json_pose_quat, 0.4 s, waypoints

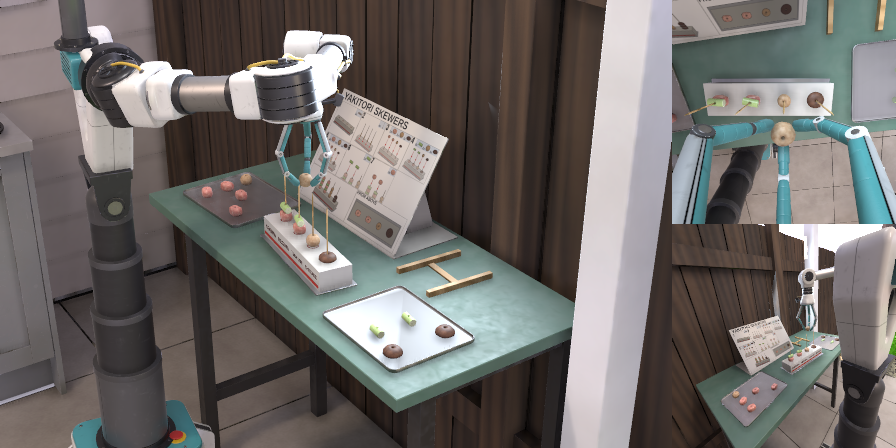R 397 -197 223, 0 1 -100, -46 -89 -1, 27, tips 0 -21 199, 16 9 199, -18 10 199. Base. Camera -357 -2137 1156, 35 82 -45, 92 -40 -1
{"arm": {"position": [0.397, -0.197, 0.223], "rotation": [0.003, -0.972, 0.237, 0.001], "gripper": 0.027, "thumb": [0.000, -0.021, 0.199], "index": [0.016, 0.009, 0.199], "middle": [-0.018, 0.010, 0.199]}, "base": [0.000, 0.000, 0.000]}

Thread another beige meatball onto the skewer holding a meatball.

{"arm": {"position": [0.414, -0.197, 0.209], "rotation": [-0.002, -0.972, 0.237, -0.002], "gripper": 0.012, "thumb": [0.000, -0.017, 0.198], "index": [0.010, 0.006, 0.198], "middle": [-0.013, 0.007, 0.197]}}
